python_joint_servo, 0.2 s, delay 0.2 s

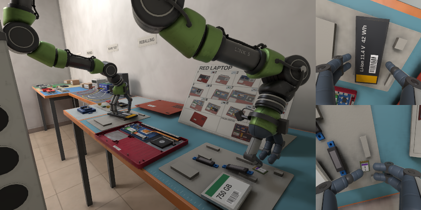R joints 35 15 54 -15 -102 -25, 387 -463 820, 7 -1 -100, 99 -16 7, 19, tips 0 -19 130, 12 18 131, -12 17 130. L joints 2 -20 95 -9 -37 -165, 372 239 843, -2 -1 -100, 98 19 -2, 79, tips 0 49 146, 12 -47 147, -12 -48 147. Torso joints 816. Base. Camera -71 -600 1089, 62 75 -24, 76 -65 -5
right.servo_j([0.606, 0.258, 0.950, -0.265, -1.782, -0.428])
right.gripper.move(0.019)
right.move_thumb(0.000, -0.019, 0.130)
right.move_index(0.012, 0.018, 0.131)
right.move_middle(-0.012, 0.017, 0.130)
left.servo_j([0.031, -0.354, 1.662, -0.162, -0.642, -2.884])
left.gripper.move(0.079)
left.move_thumb(0.000, 0.049, 0.146)
left.move_index(0.012, -0.047, 0.147)
left.move_middle(-0.012, -0.048, 0.147)
torso.move(0.816)
base.move(0.000, 0.000, 0.000)

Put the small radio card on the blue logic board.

right.servo_j([0.597, 0.271, 0.928, -0.274, -1.811, -0.422])
right.move_middle(-0.012, 0.017, 0.131)
left.servo_j([0.031, -0.355, 1.663, -0.161, -0.642, -2.885])
left.gripper.move(0.080)
left.move_index(0.012, -0.048, 0.147)
